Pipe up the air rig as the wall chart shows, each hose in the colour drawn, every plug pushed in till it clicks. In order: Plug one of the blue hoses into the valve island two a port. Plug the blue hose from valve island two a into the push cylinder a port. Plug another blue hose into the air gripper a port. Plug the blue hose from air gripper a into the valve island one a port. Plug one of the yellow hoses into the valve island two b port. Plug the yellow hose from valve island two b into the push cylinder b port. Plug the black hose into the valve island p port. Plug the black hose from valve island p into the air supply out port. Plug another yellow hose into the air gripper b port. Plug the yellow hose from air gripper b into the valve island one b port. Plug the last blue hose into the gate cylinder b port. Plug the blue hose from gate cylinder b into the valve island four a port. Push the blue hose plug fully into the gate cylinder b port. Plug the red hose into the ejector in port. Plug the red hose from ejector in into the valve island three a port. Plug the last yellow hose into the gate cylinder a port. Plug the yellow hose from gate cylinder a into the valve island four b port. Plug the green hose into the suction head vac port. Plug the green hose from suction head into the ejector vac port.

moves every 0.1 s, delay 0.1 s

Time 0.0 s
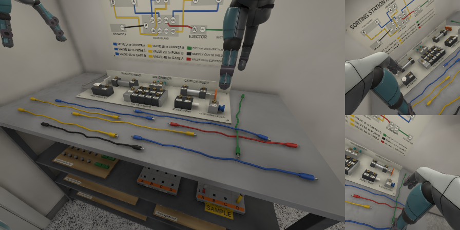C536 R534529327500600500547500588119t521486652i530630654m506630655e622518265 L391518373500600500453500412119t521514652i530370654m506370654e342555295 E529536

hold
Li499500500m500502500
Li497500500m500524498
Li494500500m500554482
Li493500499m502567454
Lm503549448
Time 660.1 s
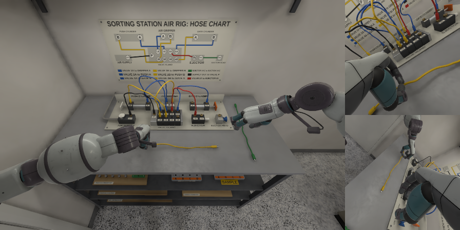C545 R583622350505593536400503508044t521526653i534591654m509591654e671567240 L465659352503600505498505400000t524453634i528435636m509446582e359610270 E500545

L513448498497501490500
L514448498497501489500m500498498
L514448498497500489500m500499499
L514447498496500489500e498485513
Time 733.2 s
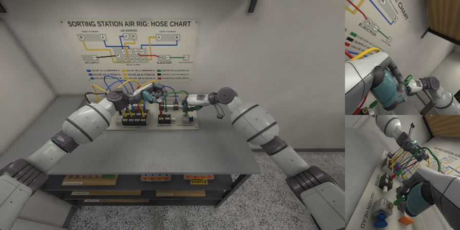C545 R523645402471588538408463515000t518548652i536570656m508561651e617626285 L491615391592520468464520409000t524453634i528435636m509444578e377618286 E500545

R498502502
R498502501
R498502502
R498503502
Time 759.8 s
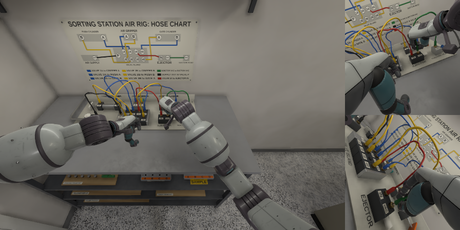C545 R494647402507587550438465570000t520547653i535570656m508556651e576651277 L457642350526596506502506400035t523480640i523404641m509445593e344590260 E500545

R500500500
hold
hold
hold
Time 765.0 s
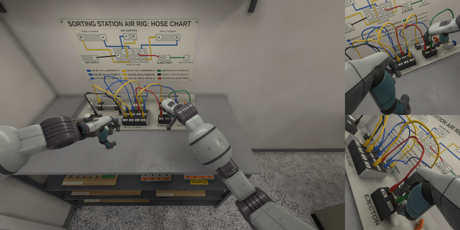C545 R495651401500589546442462572026t521536653i534583654m509583654e578652274 L430638344526596506502506400035t523480640i523404641m509445593e332568240 E500545

Ri500498500 L450494490
R499500500500499500500t500501500m500499500 L449495490
R499492499500495500500i500499500m499497500 L449495490
R498483498499489500500m499496500 L451495490
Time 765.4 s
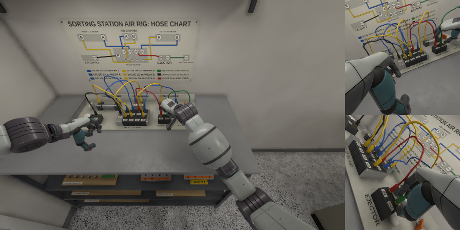C545 R494651401499589546441462572029t521535653i534580654m509587655e578652274 L409635340526596506501506400035t523480640i523404641m509445593e328548226 E500545

R495477496499484500500m500496500 L455495491e502467476
R493478492499482501500m500496500 L461496491
R489482488499480501500m500496500 L467497493
R487484486499480501500 L474497495
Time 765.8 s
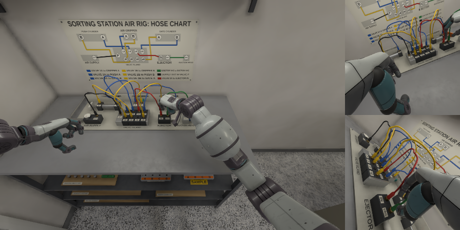C545 R491641398489589545427463557025t521536653i533580654m509582655e587645281 L391633336526596506501506400035t523480640i523404641m509445593e329533215 E500545

R487488482499481501500i500500501 L484499497
R488491477499482501500
R495490467498487499500m501500500
R504487458498491496500
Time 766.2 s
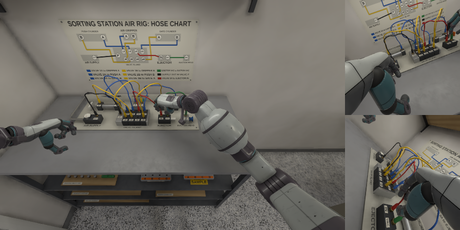C545 R486636390479589541415463537024t521536653i533580655m508580655e596638287 L386632334526596506501506400035t523480640i523404641m509445593e330528213 E500545

R516485454499492491500
R525484455499491488500
R535486460498491487500
R542489465498492489500
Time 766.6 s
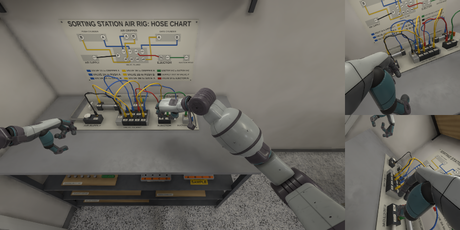C545 R494630372486591539407474527023t521536653i533580655m509580655e608633285 L386632335526596506501506400035t523480640i523404641m509445593e330528213 E500545

R547490469498493491500
R549490471498494492500
R550491472498495493500
R550491472498495493500
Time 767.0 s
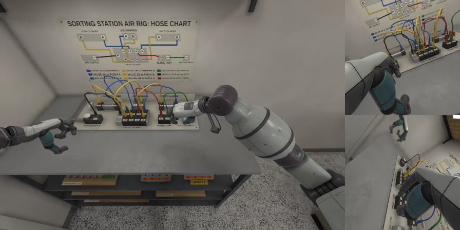C545 R513625359494593537403487519024t521536653i533580655m509580655e625623280 L386632334526596506501506400035t523480640i523404641m509445593e330528213 E500545

R550491472498495493500
R549491473498495493500e540470470
R546492475499496493500
R541492477499496494500
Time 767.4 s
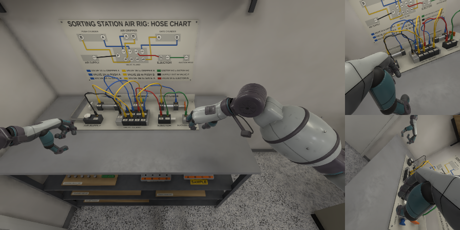C545 R533622348500593536401496512024t521536653i533580655m509580655e643611269 L386632335526596506501506400035t523480640i523404641m509445593e330528213 E500545

R534494481498497495500
R527495485498498496500
R515498492
hold
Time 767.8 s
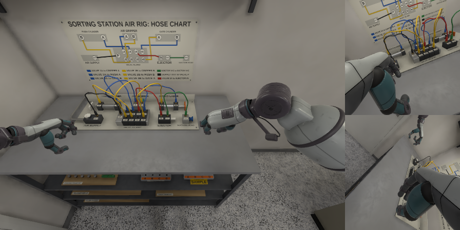C545 R546619341505593536400502508023t521536653i533580655m509580655e655600259 L386632335526596506501506400035t523480640i523404641m509445593e330528213 E500545

hold
R500500500
hold
hold
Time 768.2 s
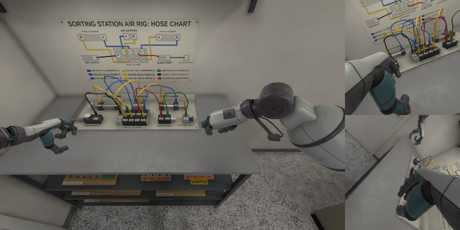C545 R547619341505593535400502508023t521536653i533580655m509580655e656599258 L386632335526596506501506400035t523480640i523404641m509445593e330528213 E500545

hold
hold
hold
hold
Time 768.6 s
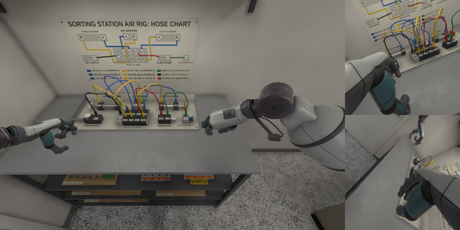C545 R547619341505593535400502508023t521536653i533580655m509580655e656598258 L386632335526596506501506400035t523480640i523404641m509445593e330528213 E500545

hold
hold
hold
hold
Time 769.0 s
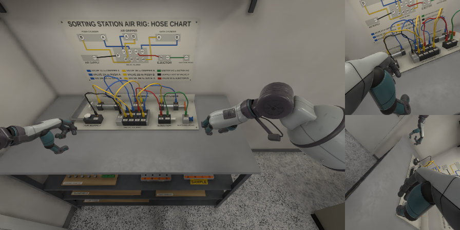C545 R547619341505593535400503508023t521536653i533580655m509580655e656598258 L386632335526596506501506400035t523480640i523404641m509445593e330528213 E500545

done
